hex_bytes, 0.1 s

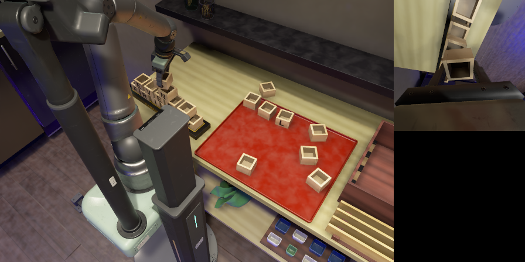R -191 798 956, -20 98 6, -32 -1 -95, 56. Base. Camera 1795, -5 76 64, 100 7 0

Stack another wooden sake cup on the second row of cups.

6FF77D8178308008BD940800800800
